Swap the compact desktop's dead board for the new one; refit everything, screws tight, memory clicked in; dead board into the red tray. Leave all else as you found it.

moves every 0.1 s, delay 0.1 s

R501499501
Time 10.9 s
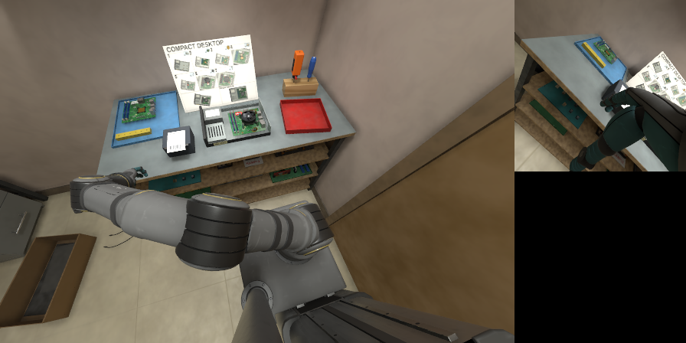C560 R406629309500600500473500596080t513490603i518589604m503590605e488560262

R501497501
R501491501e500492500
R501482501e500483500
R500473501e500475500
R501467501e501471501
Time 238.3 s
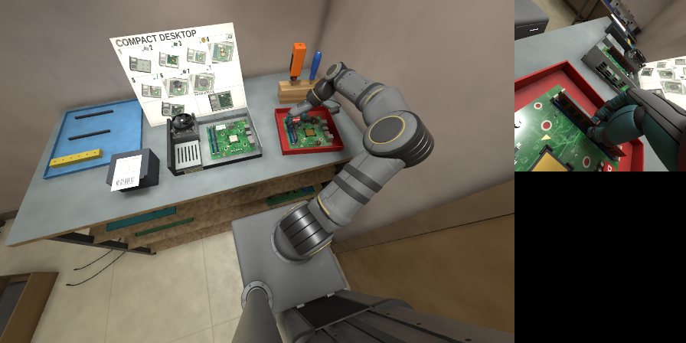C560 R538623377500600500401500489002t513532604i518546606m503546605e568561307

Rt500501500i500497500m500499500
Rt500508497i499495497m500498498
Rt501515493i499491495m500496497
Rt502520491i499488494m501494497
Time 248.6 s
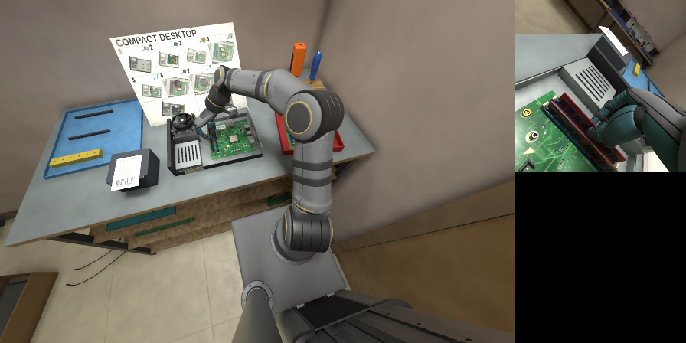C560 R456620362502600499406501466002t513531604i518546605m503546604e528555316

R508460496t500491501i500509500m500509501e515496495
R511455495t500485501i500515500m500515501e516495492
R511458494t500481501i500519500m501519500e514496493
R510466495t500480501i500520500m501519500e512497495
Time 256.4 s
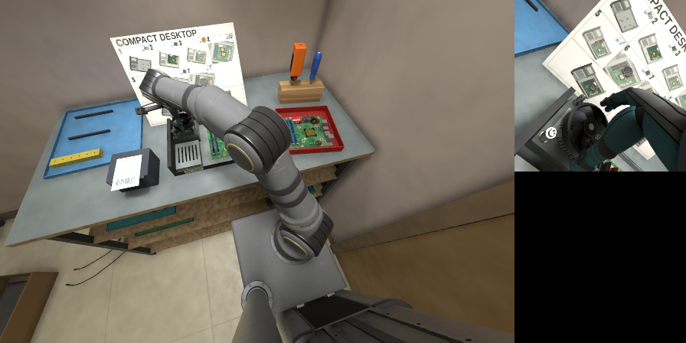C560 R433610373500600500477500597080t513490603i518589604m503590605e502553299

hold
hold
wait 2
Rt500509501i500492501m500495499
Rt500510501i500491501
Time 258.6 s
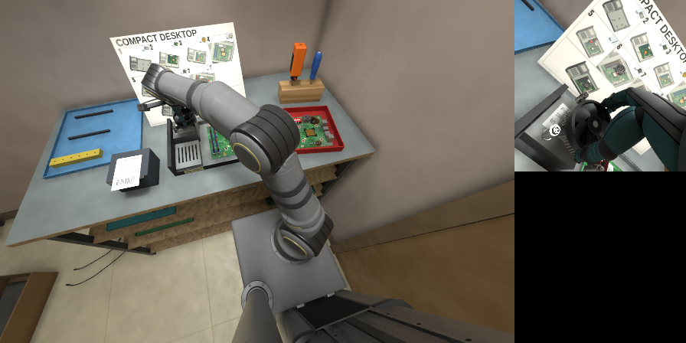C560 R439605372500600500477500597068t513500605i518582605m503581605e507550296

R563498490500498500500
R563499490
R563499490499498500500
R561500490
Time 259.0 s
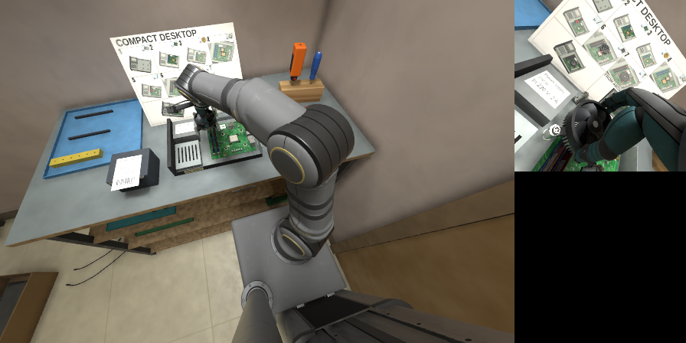C560 R459604369500600501475499597068t513500605i518582605m503581605e521543287

R551509492499498499500
R538518494
R522523497
R511521499500500500500
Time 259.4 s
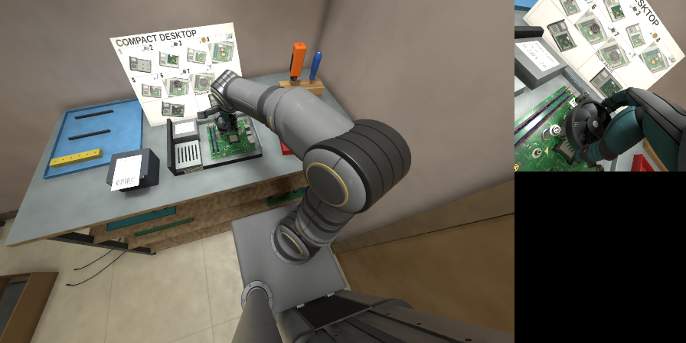C560 R477607366500600500473500596068t513500605i518582605m503581605e530541280

R504514500
hold
hold
hold
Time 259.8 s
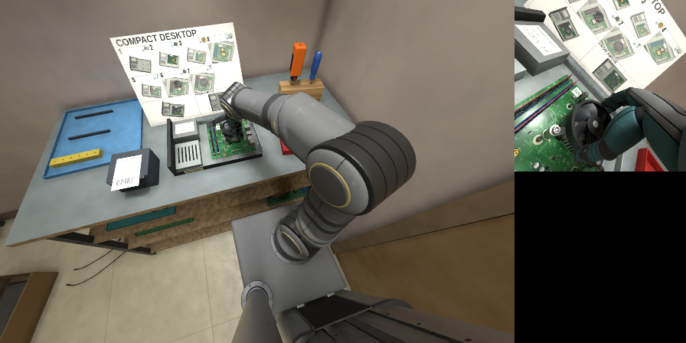C560 R479613366500600500473500596068t513500605i518582605m503581605e531541279

hold
R500507500500500501500
R500514499501499502500
R500514499
hold
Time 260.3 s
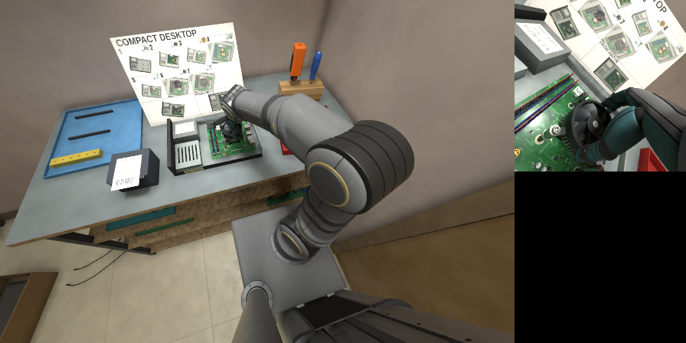C560 R479615365500600500472500596068t513500605i518582605m503581605e530541280

hold
hold
hold
R501500501
R501502501
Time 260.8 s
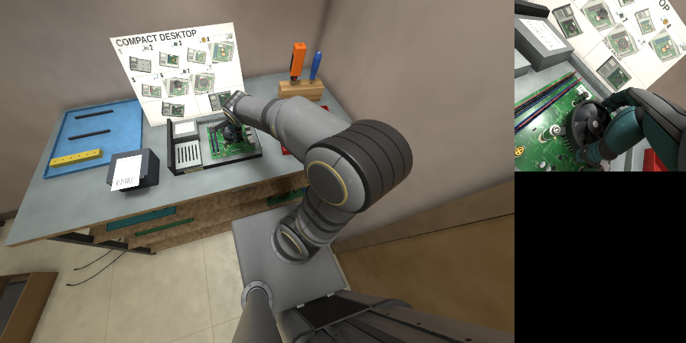C560 R479617365499600501472499596068t513500605i518582605m503581605e530541280

R501505501
R501506500
R501504500
hold
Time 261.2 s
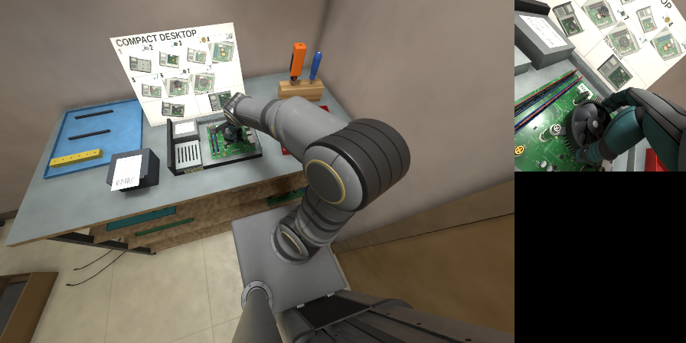C560 R479619365499600501472499596068t513500604i518582605m503580605e530541280

hold
R500499501
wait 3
R501500500t501532497i499478500m501489500
Rt500513500i499491501m501496500
Rt500499500i500501500m500501500
Rt500499500i500501500
Rt500498500i500501500m500501500
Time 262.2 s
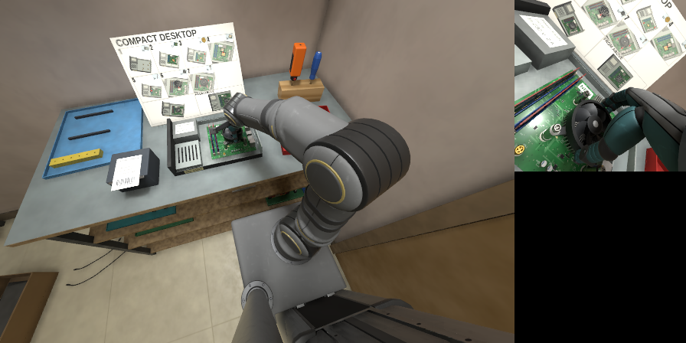C560 R479619365499600501472499596072t513498604i518584605m503582605e530541280

Rt500499500i500502500m500502500
Rt500496500i500503500m500505500
Rt500492499i500505499m500507500
R500500501
Ri500502500
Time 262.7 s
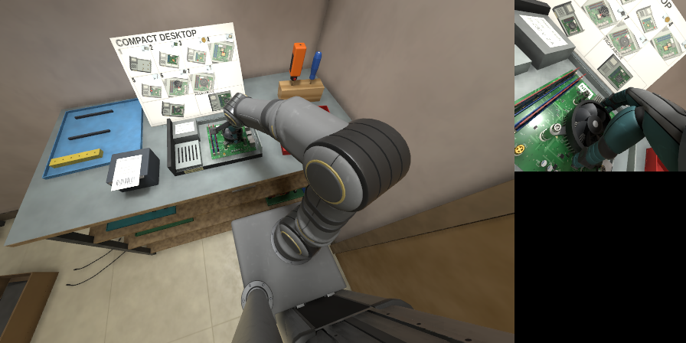C560 R479619365499600501472499596080t513493604i518588605m503587605e530541280

hold
hold
hold
hold
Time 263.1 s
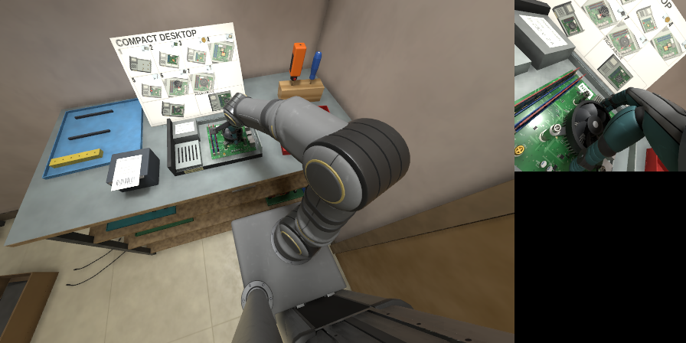C560 R479619365499600501472499596080t513489603i518588605m503590605e530541280

R501491500
R501482502t500503501i500497501m501497500
R498476509t500505501i500495500m501495500
R495476519i500496500m500495500
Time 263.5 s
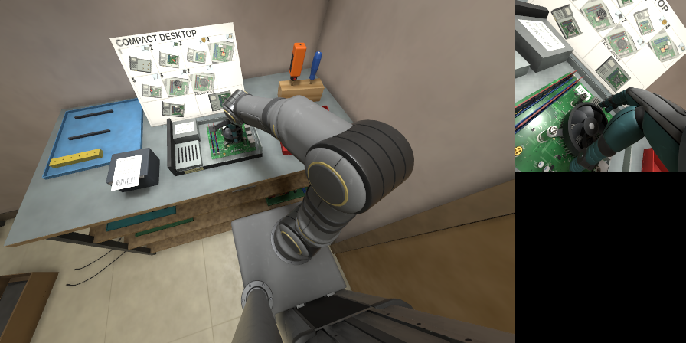C560 R479615366499600501472499596080t513490603i518586605m503588605e530541280

R492484532t500505501i500498500m500495500
R490491540t500505500i500501499m500495500
R490497539i500503498
R491499532t500504501i500505499m500499500
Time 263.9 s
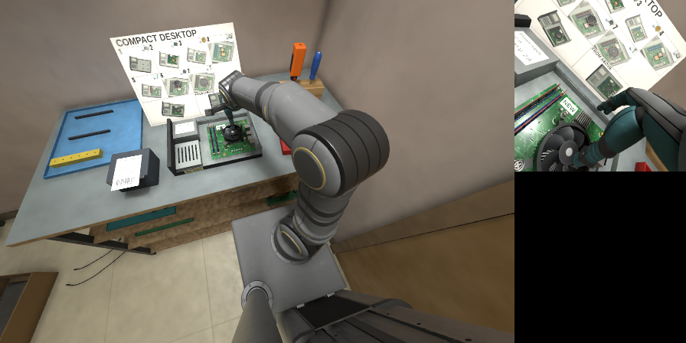C560 R476610376499600501472499596071t513497605i518579607m504582605e527542285

R495500520t500517501i500495500m500494500
Rt499500500i500503498m500499500
Rt500497499i500502498
Ri500503498m500503500
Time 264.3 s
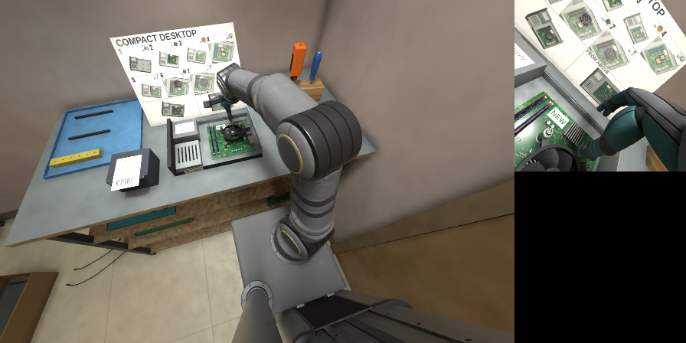C560 R475610382499600501472499596061t513505605i517579606m504578605e522544291

hold
Rm500501500
R500498500
R500495500e500495500
R500489501e500489500
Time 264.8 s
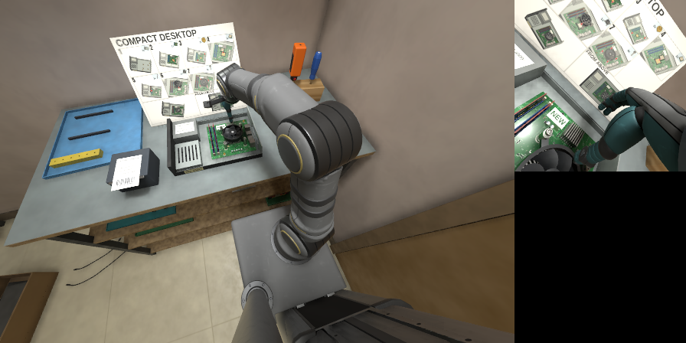C560 R474610382499600501472499596069t513498604i517580605m504581605e522544291

R501482501e499482500
R501476501e500477500
R501471500e500474499
R501468500e501473499
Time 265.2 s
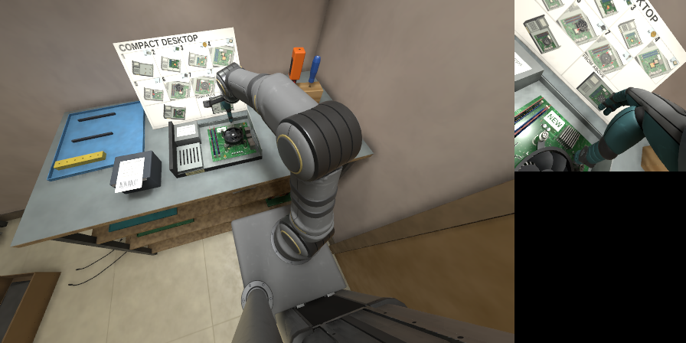C559 R472609380499600501472499596069t513498604i517580605m504581605e519542288

R500468500e501473499
R500470501e500473500
R500472501e500473500
R501475501e500473501
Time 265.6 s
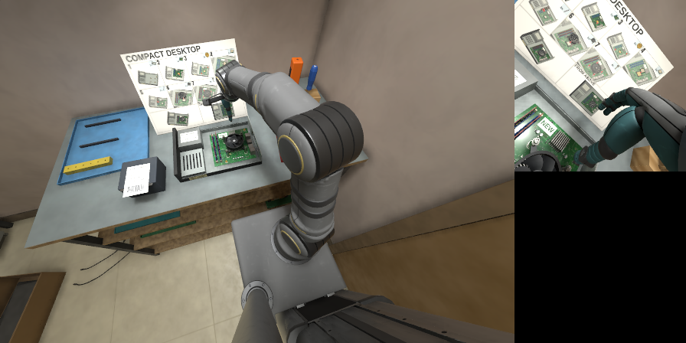C561 R475609378499600501473498596069t513498604i517580605m504581605e521545286

R501474500e500473500
R501473500e500473500
R500473500e500473500
R501473501e500473500
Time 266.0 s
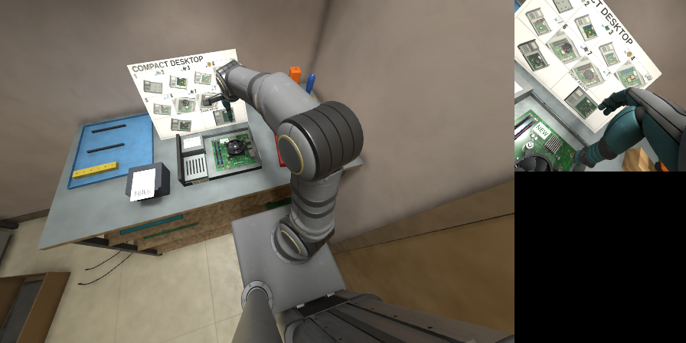C560 R472609379499600501473499596069t513498604i517580605m504581605e518544287

R501473501e500473500
R501473501e500473500
R500473500e500473500
R500474500e500473500
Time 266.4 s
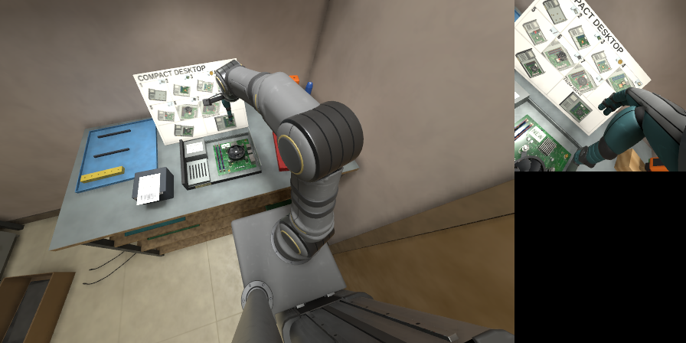C559 R472610379499600501472499596069t513498604i517580605m504581605e520545288

R501474500e500473500
R501473501e500473500
R501473501e500473500
R500473501e500473500
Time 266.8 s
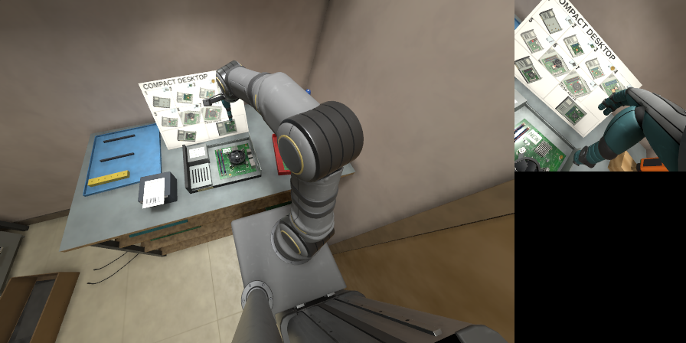C560 R473611380499600501473499596069t513498604i517580605m504581605e519546288

R500475500e500473500
R501480500e499474501
R501486500e499481501
R501493501
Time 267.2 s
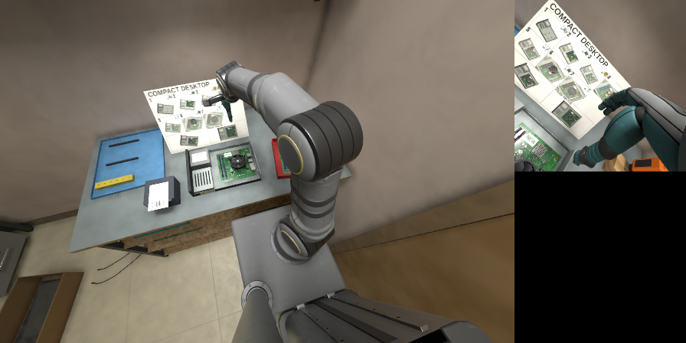C559 R475609378499600501472499596069t513498604i517580605m504581605e522543287

hold
hold
R511500508500501499500
R523502517500502498500
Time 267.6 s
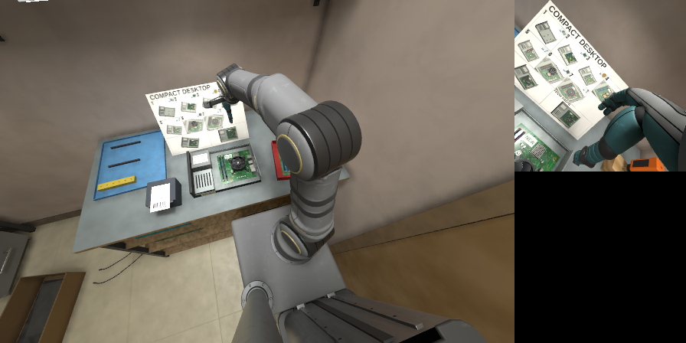C560 R469608380499600501471499596069t513498604i517580605m504581605e518541290

R538505528500503497500
R547506535501503496500
R552507539501503495500
R555507541501503495500
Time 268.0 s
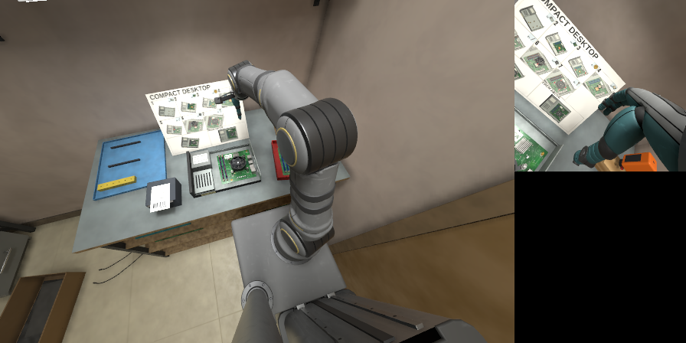C560 R479609388502600501473499596069t513498604i517580605m504581605e518542293

R556507541501504495500
R556507541501504495500
R556507541501504495500
R555507541501504495500
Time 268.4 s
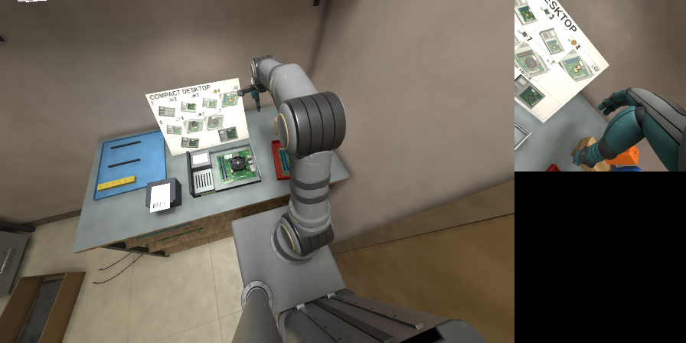C560 R497611402508600502477500597069t513498604i517580605m504581605e518545302

R555508541501504495500
R555508541501503495500
R556508541501503495500
R554507540502503495500
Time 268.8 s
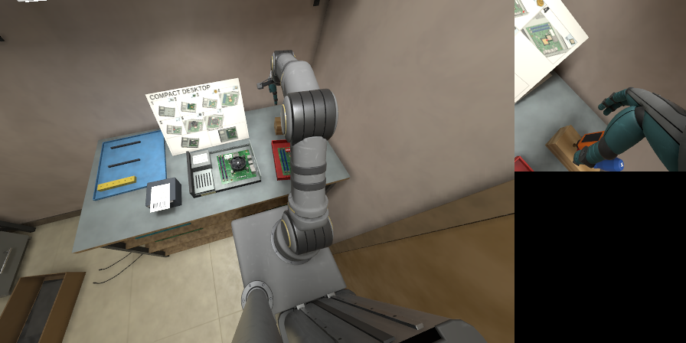C560 R516614416513599502482501598069t513498604i517580605m504581605e521551313

R546506534502503496500
R536505526501503497500
R522502516501502498500
hold
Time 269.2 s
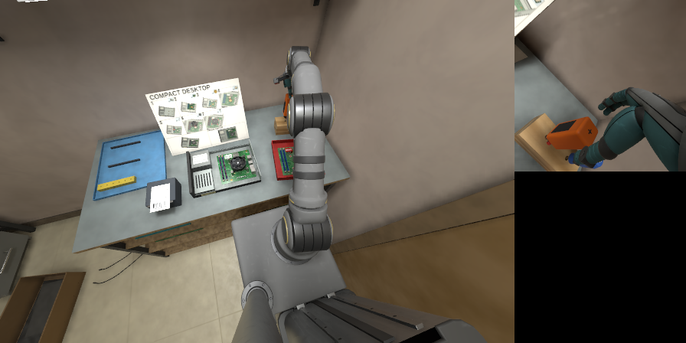C560 R531616428518598502485500599069t513498604i517580605m504581605e525560324

hold
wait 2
R500500500
hold
R500504500t500504500i500497500m500499500
